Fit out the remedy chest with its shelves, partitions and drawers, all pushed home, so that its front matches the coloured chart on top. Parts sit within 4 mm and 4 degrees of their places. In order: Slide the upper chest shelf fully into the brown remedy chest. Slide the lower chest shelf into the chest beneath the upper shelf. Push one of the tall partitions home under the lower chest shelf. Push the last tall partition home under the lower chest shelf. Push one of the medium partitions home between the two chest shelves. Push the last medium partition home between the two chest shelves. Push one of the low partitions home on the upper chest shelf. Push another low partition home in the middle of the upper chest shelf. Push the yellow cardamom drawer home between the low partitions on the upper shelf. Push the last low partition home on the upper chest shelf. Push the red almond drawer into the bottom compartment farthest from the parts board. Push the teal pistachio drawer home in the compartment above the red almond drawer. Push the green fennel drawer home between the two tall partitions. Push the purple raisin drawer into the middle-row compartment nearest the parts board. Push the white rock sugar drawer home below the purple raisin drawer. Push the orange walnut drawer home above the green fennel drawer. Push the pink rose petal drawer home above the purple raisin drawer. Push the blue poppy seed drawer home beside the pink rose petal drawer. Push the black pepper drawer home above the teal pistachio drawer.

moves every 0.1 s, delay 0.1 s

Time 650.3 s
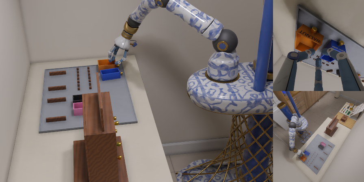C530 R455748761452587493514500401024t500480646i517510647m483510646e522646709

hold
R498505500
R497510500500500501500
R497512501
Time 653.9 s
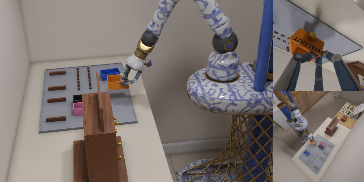C530 R475738674451587494512500401000t500490646i505504646m495504646e548613667

R517495439
R517494439
R517494439
R517494438500500500500
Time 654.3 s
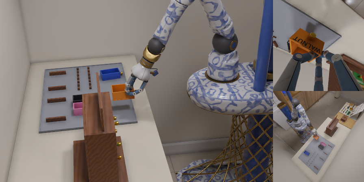C530 R481735647451587494511500401000t500490646i505504646m495504646e558613651

R516493438
R517492438
R517491439499500500500
R517491439
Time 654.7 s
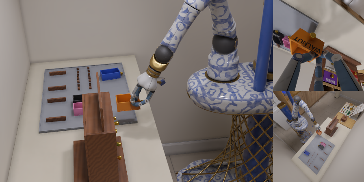C530 R488732619451587495511500401000t500490646i505504646m495504646e567615640

R516491439
R516490439500500500500
R516490440
R516490441
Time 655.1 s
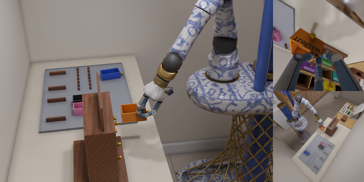C530 R494728591451587495510500401000t500490646i505504646m495504646e571619631

R513491447499500500500
R508492454
R495493462
R483495470
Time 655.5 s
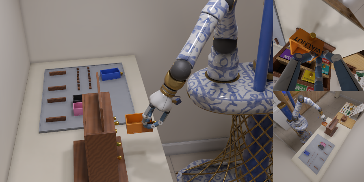C530 R498724569451587495510500400000t500490646i505504646m495504646e571625623

R477497481
R478499491
R487499497
hold
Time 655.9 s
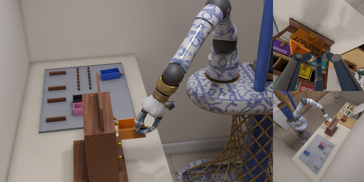C530 R489723562452587495510500400000t500490646i505504646m495504646e565630620

R500500501
R500500501
hold
R499500502502499502500
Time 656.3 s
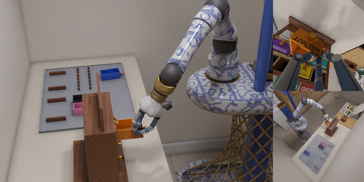C530 R488723562451587494510499401000t500490646i505504646m495504646e565629620

R499501503504497504500
R500501502
R500500501
hold
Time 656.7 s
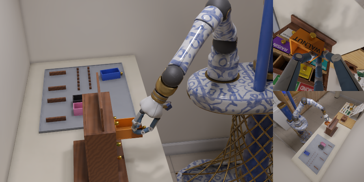C530 R488723563449586496513503401000t500490646i505504646m495504646e566630619

hold
hold
R498499500
R496499499
R494499499
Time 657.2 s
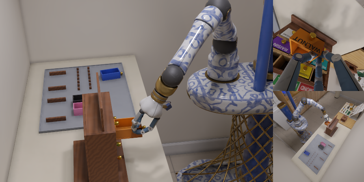C530 R488723563449586496513503401000t500490646i505504646m495504646e566630619

R494499499
R495500499
R495500499500500501500
R495499500
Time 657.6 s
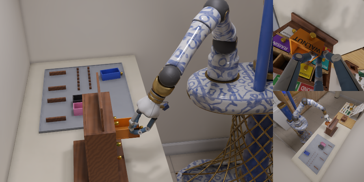C530 R485723562449586496513503401000t500490646i505504646m495504646e564631619

hold
hold
hold
R493500499
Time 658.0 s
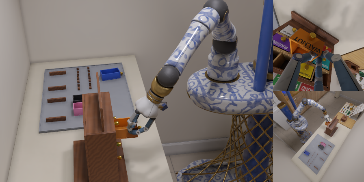C530 R484723562448585496513503401000t500490646i505504646m495504646e564631619

R485501498501500500500
R482501497501500499500
R484500497t500517490i480488485m519488485
R489500498t500506497i493495496m507496496
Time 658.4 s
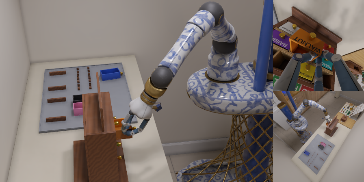C530 R477724561449586497513504401000t500490646i505504646m495504646e558635618

R493499499t500499500i501500500m499500500
R496500500t500499500i501500500m499500500
R497500500t500499500i501501500m499501500
Rt500499499i502501499m499501499
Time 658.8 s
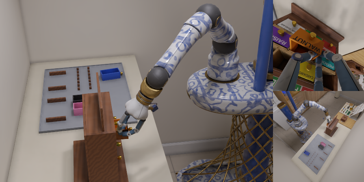C530 R475724561449586497513504401004t500487647i507506646m493505647e557636618

Rt500495499i506503499m494503499
R500500499t500490499i509504500m491504500
R501498499t500492500
R505492500t500497501i506502501
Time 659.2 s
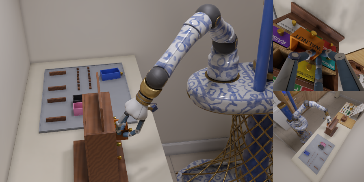C530 R475723561449586497513504401020t500479646i514509646m486509646e557636618

R509486501
R514488506499500503500
R517493511498500507500t500501500m499500500
R521500517496500512500
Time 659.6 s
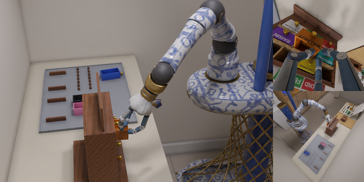C530 R480719563444583496513503401023t500480647i517510646m483510647e564630620

R523506521496500515500
R518510523497500512500
R509513523498500507500
R501515522
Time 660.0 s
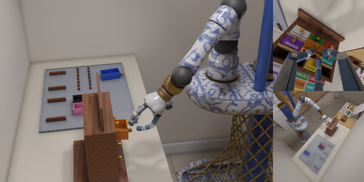C530 R487723572431572491513500401023t500480647i517510646m483510647e582628617

R497514519
R490509511
R484504504
R478502499
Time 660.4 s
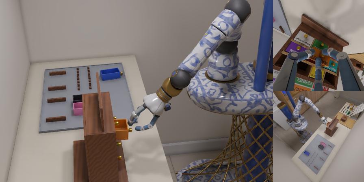C530 R483727577430571492513501401023t500480647i517510646m483510647e581631615

R476501497
R476500496
R479499496
R485499498
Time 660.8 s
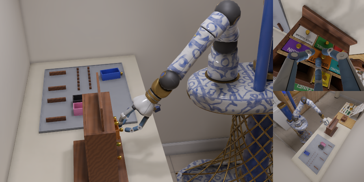C530 R474727576431572492512501401023t500480647i517510646m483510647e574632615

R491500499
hold
hold
hold
R510500502
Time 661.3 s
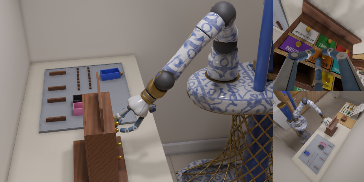C530 R471727576431571492513501401023t500480647i517510646m484509646e570633615

R520500506m499501501
R524501516500500499500
R522504525500500498500
R509506533500500497500
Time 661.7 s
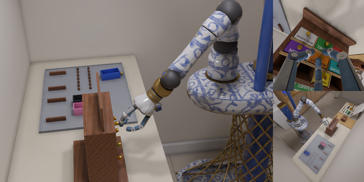C530 R479728581431572491513500401024t500480647i517510646m483510647e579630616

R495508539501500495500m500500499
R483511546502500494500
R476512551502500494500
R473512553501500493500
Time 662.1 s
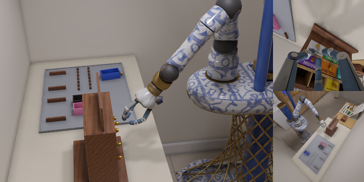C530 R477732599437577492513501401024t500480647i517510646m483510646e570626622

R470513553501499493500
R467513551501499493500
R465513549501500493500
R462512548501500493500
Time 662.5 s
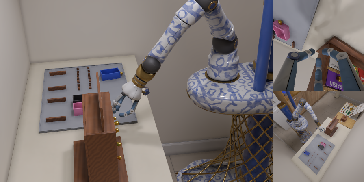C530 R464738622445583493514501401024t500480647i517510646m483510646e546624640

R459512548501499494500
R457511546500500494500e452517570
R457510542500500494500
R463509536500500495500
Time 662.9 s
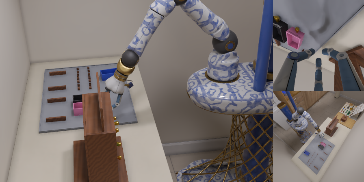C530 R447744643454588494515501401024t500480647i517510646m483510646e526631671

R471508529500500496500
R481509518
R489510509500500499500
R496506503
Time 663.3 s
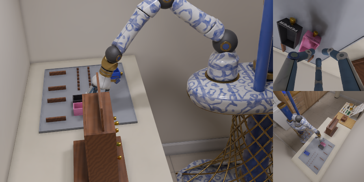C530 R436748654459591494515500401024t500480647i517510646m483510646e519639682

hold
hold
hold
R498504499
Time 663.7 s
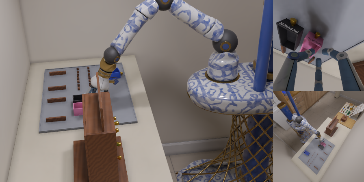C530 R436749654459591494515500401024t500480647i517510646m483510646e519639682

R497508498500501500500
R498511498
R499511499t500503500i498499500m501499500
R500509500t500505500i496498500m503498500
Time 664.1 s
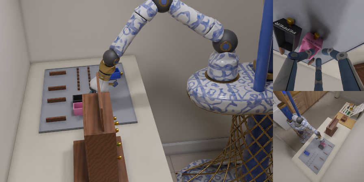C530 R435753654459591495514500401024t500480647i517510646m483510646e517642680

R500508500t500505500
R500505500t500505500i496498500m504498500
R500502500t500505500i496498500m504498500
Rt500505500i496498500m504498500
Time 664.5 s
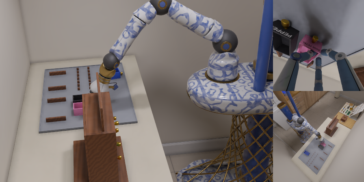C530 R435756654459591495514500401014t500486647i513508647m486508646e516643679

Rt500505500i496497500m504498500
R500500500t500501500i496497500m504498500
Ri495497499m504497500
Ri495496499m499500500
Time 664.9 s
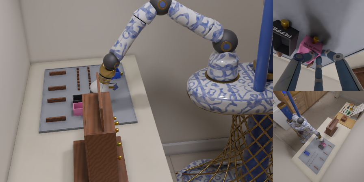C530 R435756654459591495514500401007t500489648i510506647m490507647e516643679

Ri495496499
Rt500511495i491494494m509494494
Rt500519489i482488486m520488486
R500498500t500525484i476484478m527484479
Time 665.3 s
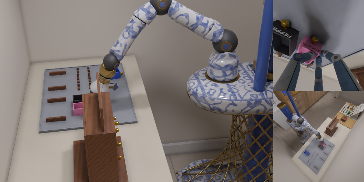C530 R435756654459591495514501401002t500489647i505505646m492505645e516643679

R502490499i477484480m523485482
R504481497t500523486m523485482
R511476491t500522486i477484479
R519476485
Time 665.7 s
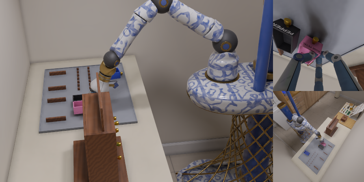C530 R436751653459591495514500401000t500491646i505505646m494505645e519638679

R529477477
R536478470m523485481
R541478466500501499500
R543477464
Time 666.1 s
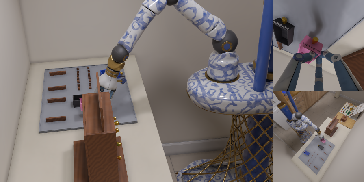C530 R449740641458591495514500401000t500491646i505505645m494505645e530626670

R544476464
R545476464
R545477463
R544477463
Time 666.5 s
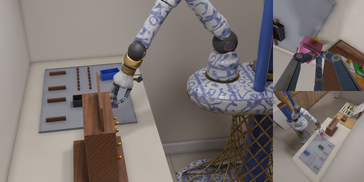C530 R468730624458591495513500401000t500491646i505505645m494505645e544617662

R544476463
R544476464
R542478465500501499500
R538479466
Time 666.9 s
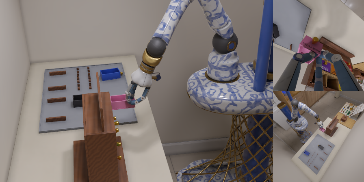C530 R487719608458591495513500401000t500491646i505505645m494505645e557612658

R529479466
R518481467500500500500
R497486473
R480492481
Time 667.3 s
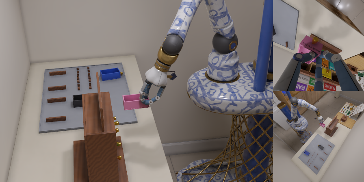C530 R497711593458591495512500401000t500491646i505505645m494505645e559612654

R475496489
R479498494
R488499498
hold
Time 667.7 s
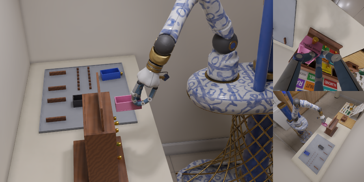C530 R487709589459591495512500401000t500491646i505505645m494505645e553615652

hold
hold
R499501500500500501500
R497502501501501502500
